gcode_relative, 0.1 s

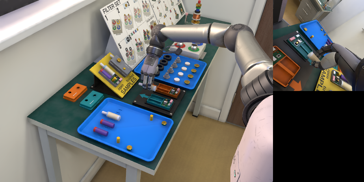R 406 -436 63, 0 0 -100, 17 99 0, 16, tips 13 25 104, 20 54 105, 6 54 105, -8 36 48. Base. Camera 259 443 697, 17 -78 -60, -96 -26 6

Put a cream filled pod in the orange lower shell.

G91 G1 X-10.7 Y-14.4 Z-3.8 A0.1 B0.0 C0.3 S1.6
